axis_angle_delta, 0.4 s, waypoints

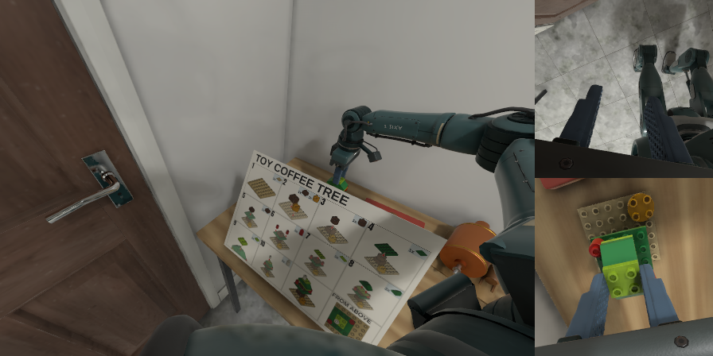R 506 -450 109, 1 0 -100, -44 90 0, 31. L 273 285 476, 0 -1 -100, -15 -99 1, 42. Base. Camera 107 -31 553, 71 -28 -65, -37 -93 0

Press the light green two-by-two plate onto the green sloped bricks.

right position: 0.0 0.0 0.1; rotation: 0.53 0.73 0.43 0.2; gripper: 4.2
left position: 0.1 -0.1 0.0; rotation: 0.68 0.73 -0.07 0.1
base: 0.0 0.0 0.0
